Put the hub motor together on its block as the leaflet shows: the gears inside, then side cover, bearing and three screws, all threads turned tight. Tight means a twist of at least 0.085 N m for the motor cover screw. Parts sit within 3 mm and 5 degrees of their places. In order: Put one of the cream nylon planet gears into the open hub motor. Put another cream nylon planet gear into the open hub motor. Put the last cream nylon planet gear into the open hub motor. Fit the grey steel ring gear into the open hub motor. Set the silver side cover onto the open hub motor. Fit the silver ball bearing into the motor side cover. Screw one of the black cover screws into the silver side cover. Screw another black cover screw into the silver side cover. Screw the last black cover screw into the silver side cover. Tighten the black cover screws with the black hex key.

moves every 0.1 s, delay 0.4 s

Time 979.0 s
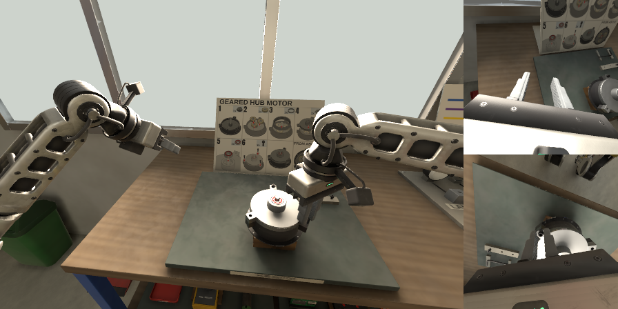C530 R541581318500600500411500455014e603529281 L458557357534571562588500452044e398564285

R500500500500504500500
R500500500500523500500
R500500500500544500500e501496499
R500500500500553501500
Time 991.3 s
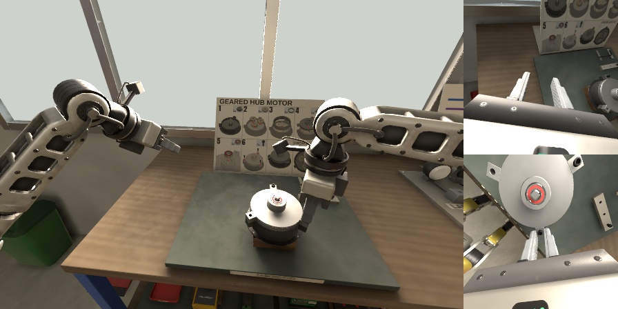C530 R541578319500600500544500590015e602525281 L458557357534571562588500452044e399564285

R525509525500483500507
R525511525500483500500e500502500
R525512525500482500500e499502501
R524511525501482500500e497506504
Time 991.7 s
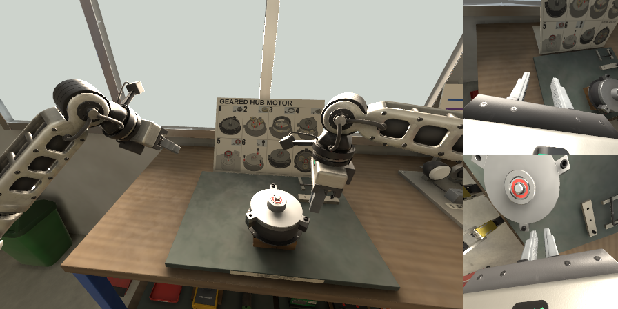C530 R551579329499600500523500597015e604527280 L458557357534571562588500452044e399564285

R524512525501482499500
R525513525500482499500
R525514525500483500500
R523514524501483500500
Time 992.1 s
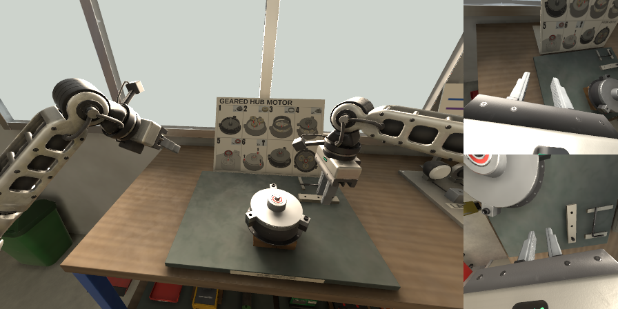C530 R562584340499600500496500600022e603528280 L458557357534571562588500452044e399563285

R522512522501484500500
R518510518500487499500
R514508514500490499500
R509505509501494500500
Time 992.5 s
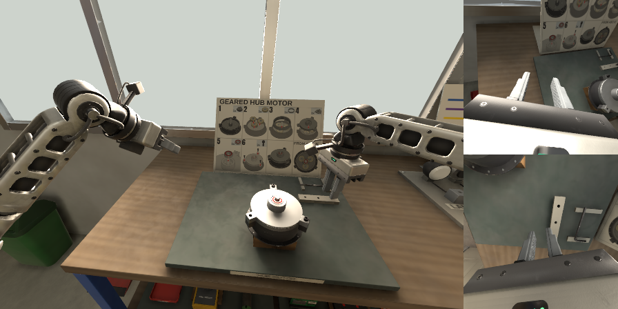C530 R572590349500600500473500596022e600532283 L458557357534571562588500452044e399564285

R504502505501497500500
hold
hold
hold
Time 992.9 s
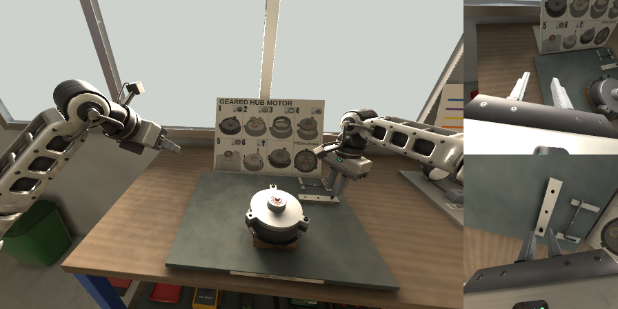C530 R578594356500600500458500591022e596535286 L458557357534571562588500452044e399564285

R501500500
hold
hold
R500500500500499500500
hold
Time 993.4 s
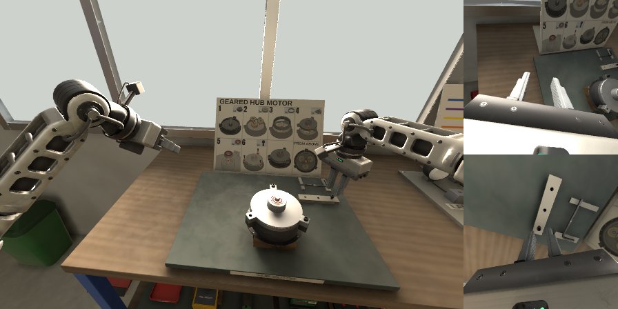C530 R578594356500600500457500591022e596535286 L458557357534571562588500452044e399564285

hold
R499503499
R499506498500501500500
R500509497
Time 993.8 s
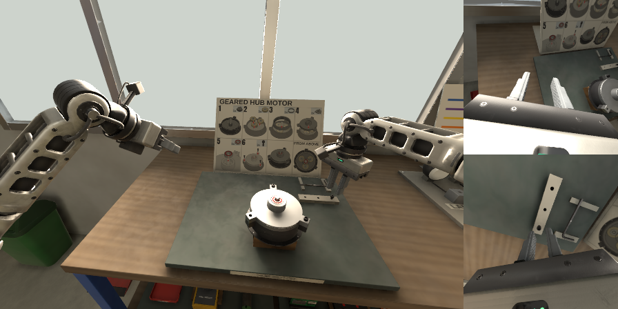C530 R578594356500600500457500590022e596535286 L458557357534571562588500452044e399564285

R500511498
R499510499
R499507500
hold
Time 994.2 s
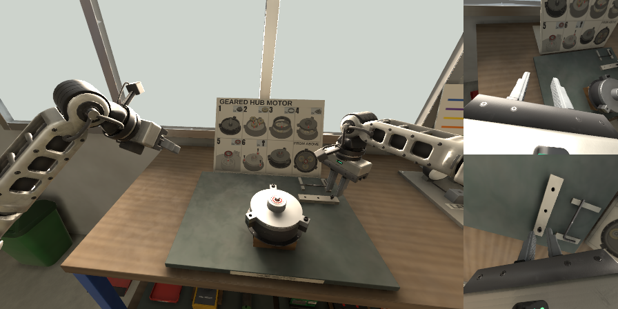C530 R578597355500600500457500590022e596536286 L458557357534571562588500452044e399564285

hold
R500500500500500501479
hold
hold
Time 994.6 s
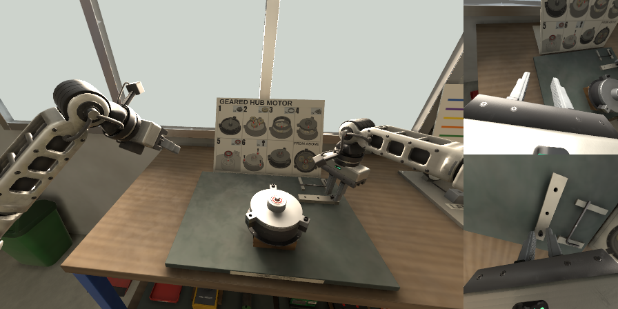C530 R578599355500600500457500590022e596537286 L458557357534571562588500452044e399564285

hold
hold
hold
hold
